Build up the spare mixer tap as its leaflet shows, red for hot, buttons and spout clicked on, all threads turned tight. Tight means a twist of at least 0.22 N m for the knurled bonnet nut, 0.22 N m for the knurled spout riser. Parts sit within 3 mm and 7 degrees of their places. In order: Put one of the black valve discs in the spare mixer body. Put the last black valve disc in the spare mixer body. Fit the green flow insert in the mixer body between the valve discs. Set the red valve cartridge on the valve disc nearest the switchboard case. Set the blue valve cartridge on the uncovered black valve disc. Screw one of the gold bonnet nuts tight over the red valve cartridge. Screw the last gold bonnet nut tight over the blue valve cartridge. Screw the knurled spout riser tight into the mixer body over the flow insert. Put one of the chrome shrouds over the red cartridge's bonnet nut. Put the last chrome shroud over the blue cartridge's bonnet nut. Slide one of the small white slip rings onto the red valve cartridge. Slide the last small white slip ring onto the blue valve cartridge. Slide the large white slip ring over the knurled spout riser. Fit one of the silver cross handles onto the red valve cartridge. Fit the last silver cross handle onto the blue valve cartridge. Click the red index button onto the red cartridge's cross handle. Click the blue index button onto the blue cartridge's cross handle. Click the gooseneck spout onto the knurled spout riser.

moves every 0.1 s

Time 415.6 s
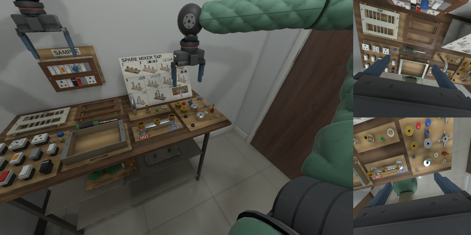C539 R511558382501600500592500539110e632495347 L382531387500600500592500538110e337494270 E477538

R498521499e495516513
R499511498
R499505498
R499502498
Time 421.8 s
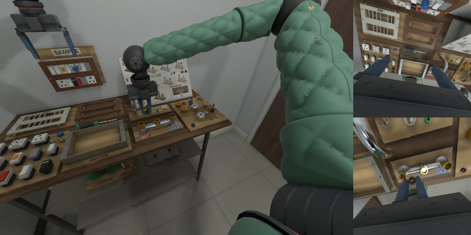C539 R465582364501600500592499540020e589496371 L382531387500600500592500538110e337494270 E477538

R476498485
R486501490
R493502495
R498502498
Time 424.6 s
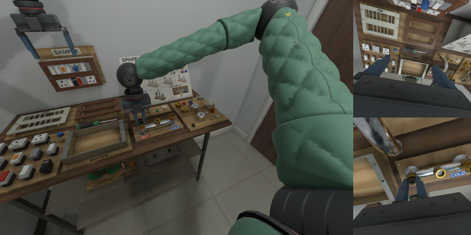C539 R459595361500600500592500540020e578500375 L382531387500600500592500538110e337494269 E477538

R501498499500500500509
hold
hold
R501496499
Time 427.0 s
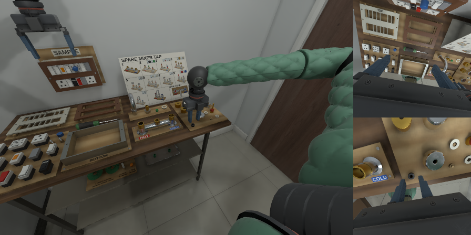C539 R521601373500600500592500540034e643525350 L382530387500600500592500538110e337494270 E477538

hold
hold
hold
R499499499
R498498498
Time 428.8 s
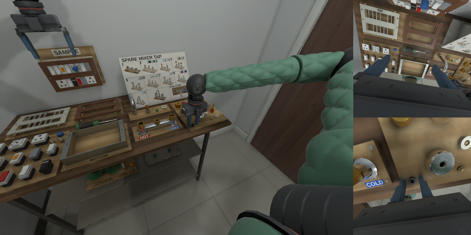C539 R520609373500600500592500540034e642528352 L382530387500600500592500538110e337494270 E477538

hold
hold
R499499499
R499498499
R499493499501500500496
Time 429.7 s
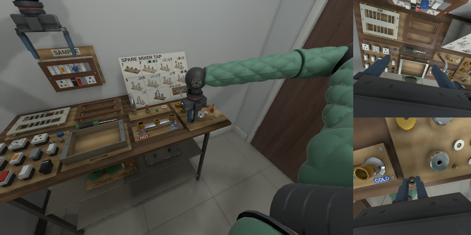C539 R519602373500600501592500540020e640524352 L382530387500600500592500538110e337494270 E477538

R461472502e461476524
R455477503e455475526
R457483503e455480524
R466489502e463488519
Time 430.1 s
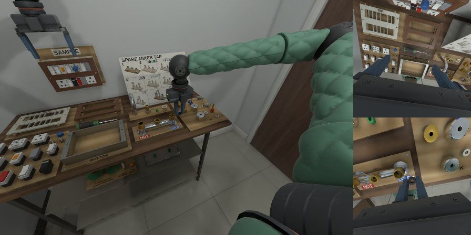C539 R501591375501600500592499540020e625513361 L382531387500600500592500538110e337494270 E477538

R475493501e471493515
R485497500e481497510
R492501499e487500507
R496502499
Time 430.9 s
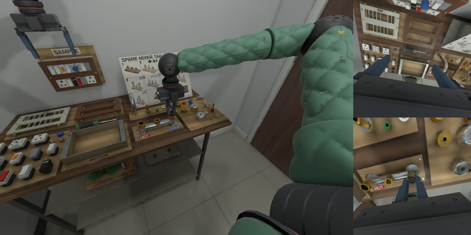C539 R493590376500600500592500540020e617511365 L382530387500600500592500538110e337494270 E477538

hold
hold
R500504500
R500508500
R500508499
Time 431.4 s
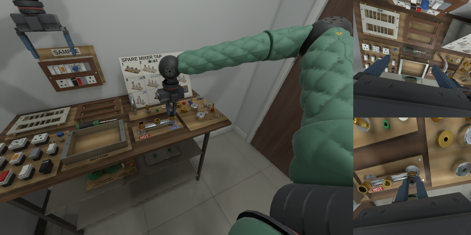C539 R493593376500600500592500540020e617512366 L382530387500600500592500538110e337494270 E477538

R500505499
R500503499
hold
R499501499500501500500
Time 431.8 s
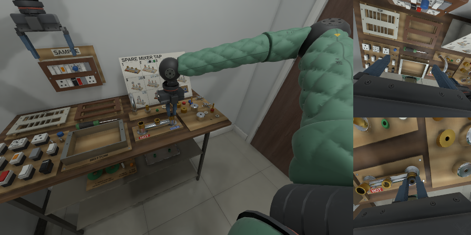C539 R493594376500600501592500540020e617513366 L382530387500600500592500538110e337494270 E477538

hold
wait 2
R499500499
hold
hold
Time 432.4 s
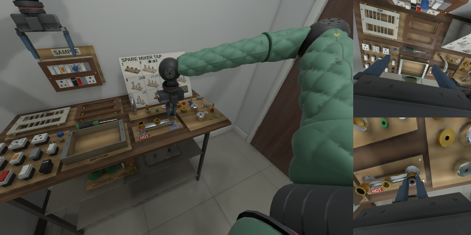C539 R493594376500600500592500539020e616513366 L382530387500600500592500538110e337494270 E477538

R499500498
R500500498
hold
R501500499
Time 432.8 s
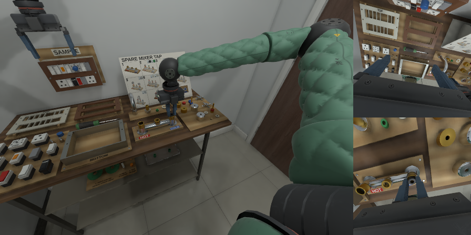C539 R493594376500600500592500539020e617513366 L382530387500600500592500538110e337494270 E477538

R500500500
hold
R499499500
R498499500
hold
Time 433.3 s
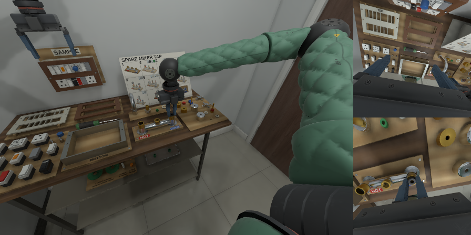C539 R493595376500600500592500539020e616513366 L382530387500600500592500538110e337494270 E477538

hold
R499499499
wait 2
R499499499500500500510
R499499499500500500509
hold
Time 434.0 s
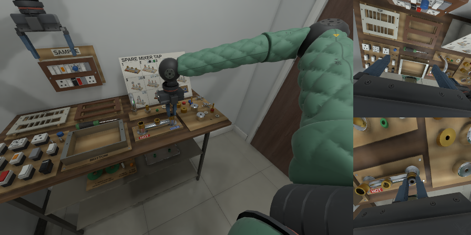C539 R493595376501600500592500539028e616513366 L382530387500600500592500538110e337494270 E477538

hold
R500495499
R499490500
R493488507
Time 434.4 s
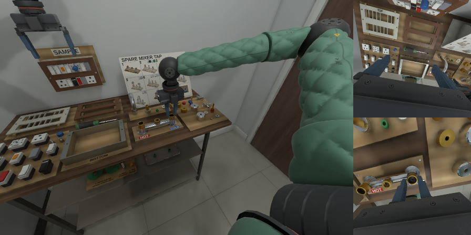C539 R493593376500600500592500539029e617513366 L382530387500600500592500538110e337494270 E477538

R484492519e478496510
R475499531e469497515
R470506538e463502518
R468509540e461505519
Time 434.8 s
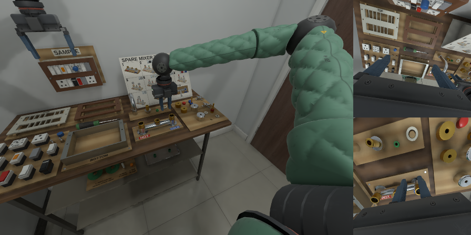C539 R484593388501600500592500539029e607511371 L382530387500600500592500538110e337494270 E477538

R469509538e460507518
R474508532e465509516
R480508525e471509513
R487507517e479507509
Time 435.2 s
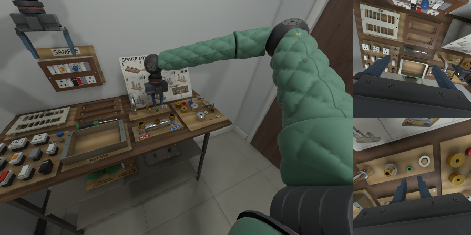C539 R473597402501600499592500539029e594513376 L382530387500600500592500538110e337494269 E477538

R493506509
R497504503
R499502500
R500501500
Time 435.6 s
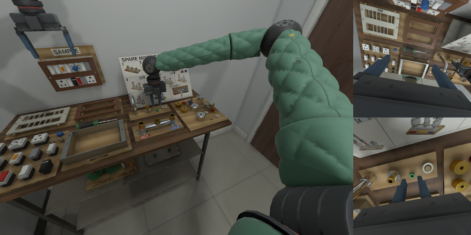C539 R471600405501600500592500539029e592514377 L382530387500600500592500538110e337494269 E477538

hold
R500499499
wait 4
R501498499
hold
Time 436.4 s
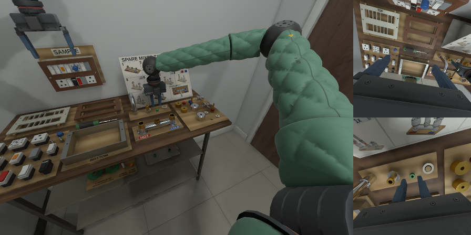C539 R471600405500600500592500539029e591514377 L382530387500600500592500538110e337494269 E477538

R501499499
hold
hold
R500504499
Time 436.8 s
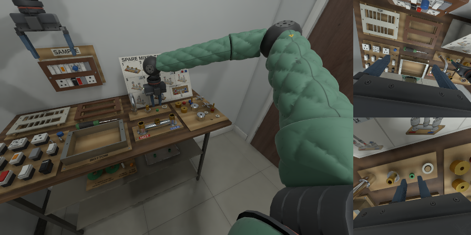C539 R472600405500600500592500539029e592514377 L382530387500600500592500538110e337494269 E477538

R500509499
R501513499
R501514499
R501511499
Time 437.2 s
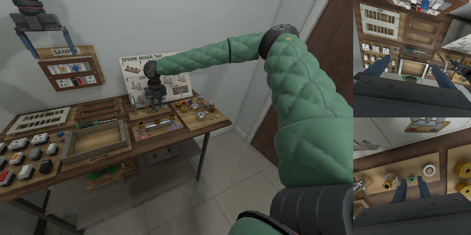C539 R472605405500600500592500539029e591517378 L382530387500600500592500538110e337494269 E477538

R500506499
R500502499
R500501499
hold
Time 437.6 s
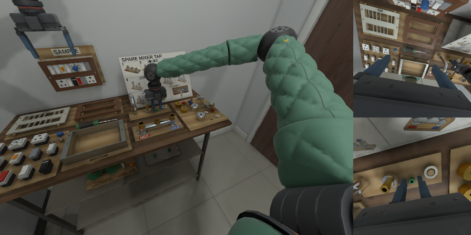C539 R472608405500600500592500539029e591518378 L382530387500600500592500538110e337494269 E477538

R500499499500500501471
R500498499e494501502
hold
hold
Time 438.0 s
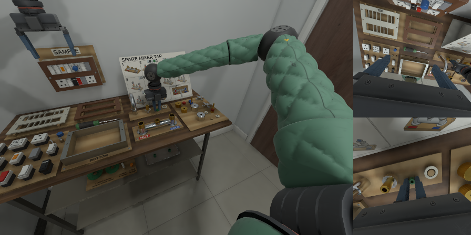C539 R471608405499600500592500539016e591517378 L382530387500600500592500538110e337494269 E477538

R501496499
R501490498
R502484489
R503480474
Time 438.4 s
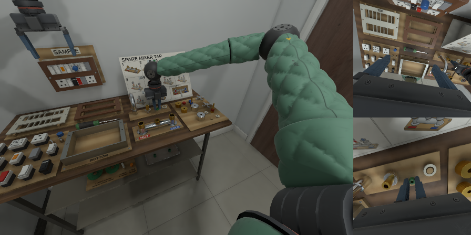C539 R472605403500600500592500539016e592516377 L382530387500600500592500538110e337494269 E477538

R505478461e503491496
R506478453e505487494
R507478450e505488494
R507479450e505491495
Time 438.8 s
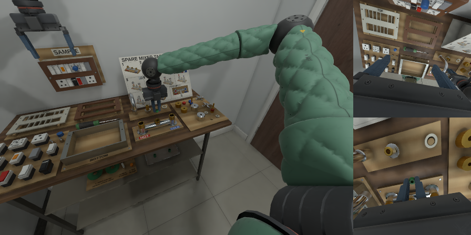C539 R474596386499600501592500539016e597510374 L382530387500600500592500538110e337494269 E477538

R506481455e503491496
R505487465
R504492475
R502498484
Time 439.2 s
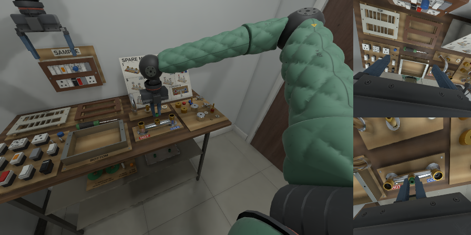C539 R476591370500600500592500539016e599506372 L382531387500600500592500538110e337494270 E477538

R501501491
R500502495
hold
hold
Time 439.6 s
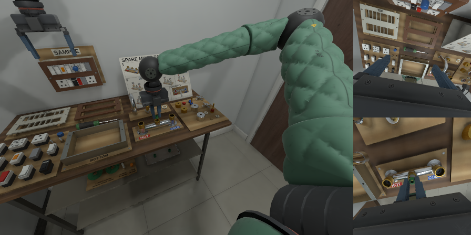C539 R476592368500600500592500539016e599507372 L382531387500600500592500538110e337494269 E477538

R501499499
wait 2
R500503499
R500508499
R500508499500499499500
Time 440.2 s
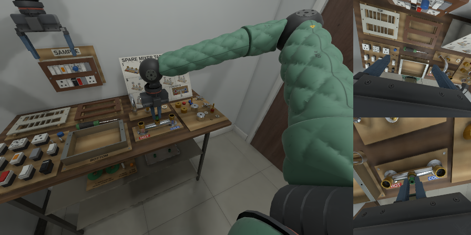C539 R476594368500600500592500539016e599508373 L382531387500600500592500538110e337494270 E477538

R500505500
R500506500501500500500
R500508499
R500507499
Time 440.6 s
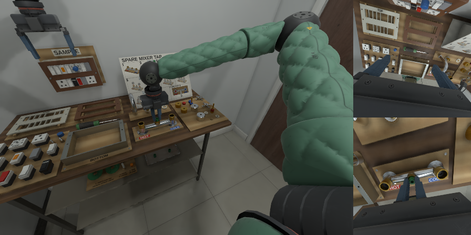C539 R476596369500600501592500540016e598509373 L382530387500600500592500538110e337494270 E477538

R500506499
hold
hold
R500502500
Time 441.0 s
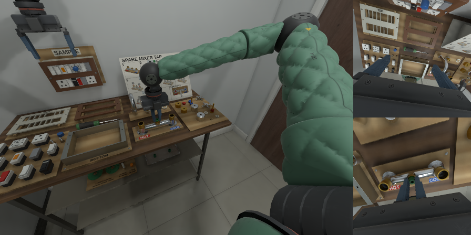C539 R476596368500600500592500540016e598509374 L382531387500600500592500538110e337494270 E477538

R500500500500500500510e495499501
R500500500500500500508e495499501
Re496502502
hold
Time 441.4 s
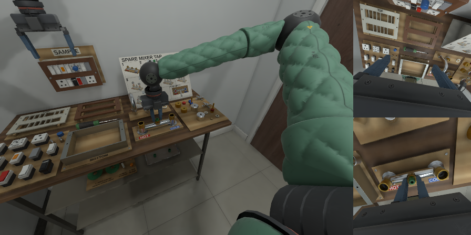C539 R476596368500600500592500540023e598508373 L382530387500600500592500538110e337494270 E477538

R500499499
R500493499
R500488499
R500489499
R500493499
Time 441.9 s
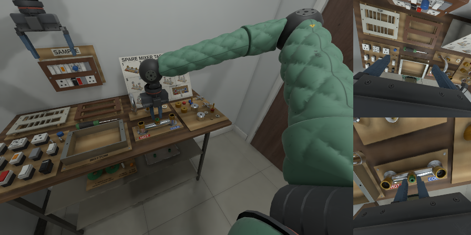C539 R476593368500600500592500540024e599507372 L382530387500600500592500538110e337494269 E477538

hold
hold
R500499498500500500477
hold
hold
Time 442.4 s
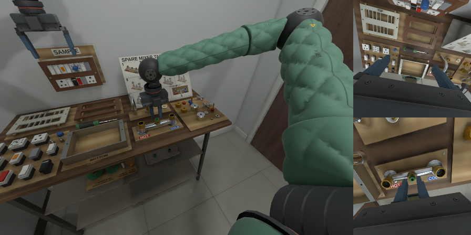C539 R476593368500600500592500540022e599507372 L382530387500600500592500538110e337494269 E477538

hold
hold
hold
R501500500
R501504500
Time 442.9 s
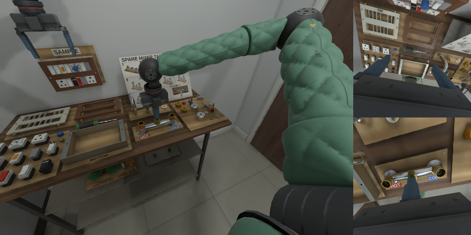C539 R476593368500600500592500540000e599507372 L382530387500600500592500538110e337494269 E477538

R500509499
R500514499
R501519498
R501517498
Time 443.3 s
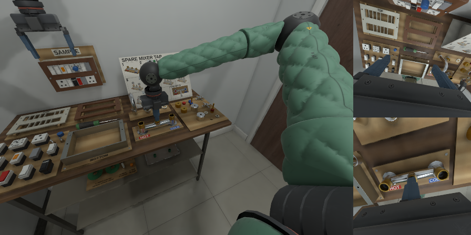C539 R476596369500600501592500540000e598509374 L382530387500600500592500538110e337494270 E477538

hold
hold
hold
hold
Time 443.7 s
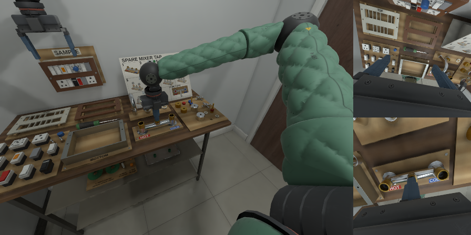C539 R476596369500600501592500540000e598509374 L382531388500600500592500538110e337494271 E477538

hold
R501506498e495503503
R501498498e497499501
R501491498e499498500
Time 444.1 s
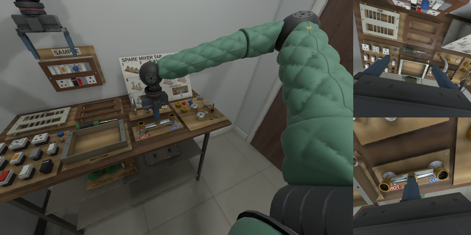C539 R476596369500600500592500540000e598508373 L382531388500600500592500538110e337494270 E477538

R504486500500500500520e503497498
R517484505e516500494
R531487511e530505490
R542492517e540512487
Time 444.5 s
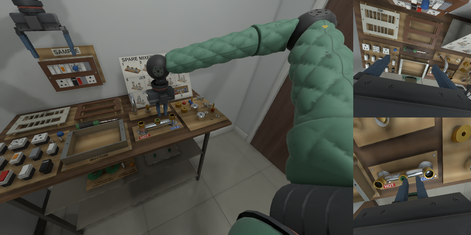C539 R485590372500600500592500540020e606507369 L382530387500600500592500538110e337494270 E477538

R547496521e543516485
R549499522e543518483
R550498522e543518481
R549498521e541518480
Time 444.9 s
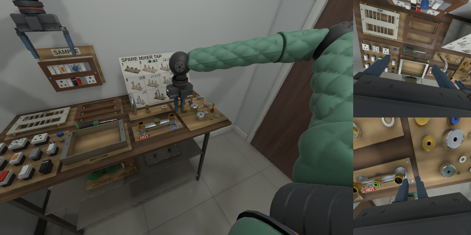C539 R505590381500600500592500540020e626514360 L382530387500600500592500538110e337494269 E477538

R548498521e537519480
R548498521e535519479
R547498521e531519480
R547498521e528518480
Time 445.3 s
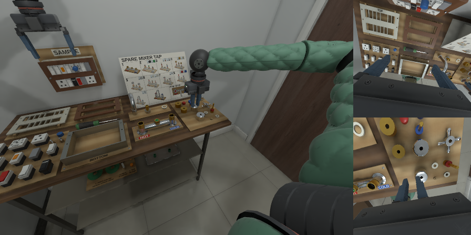C539 R526590391500600500592500540020e643523350 L382530387500600500592500538110e337494270 E477538

R548498521e527518479
R547498520e524518480
R543498518e520517483
R535499515e513512488
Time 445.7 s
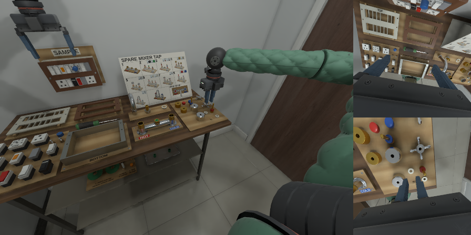C539 R545590399500600500592500540020e655531339 L382530387500600500592500538110e336494270 E477538

R526501511e510508491
R515502506
R508503503
R503503501
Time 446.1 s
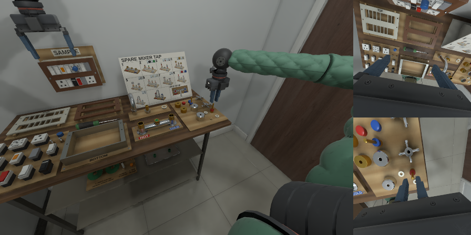C539 R551591402500600500592500540020e659534336 L382530387500600500592500538110e336494270 E477538

R501502500
hold
hold
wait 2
R499498498
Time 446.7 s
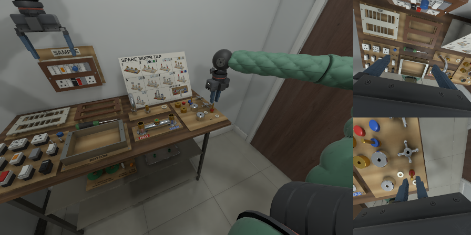C539 R551592402500600500592500540020e659535335 L382530387500600500592500538110e336494270 E477538

R498498498
hold
hold
hold
R500511499
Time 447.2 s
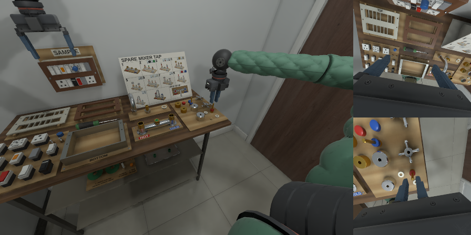C539 R551592402500600500592500540020e659534336 L382530387500600500592500538110e336494270 E477538

R500523499
R501525499
R500518499
R500511499
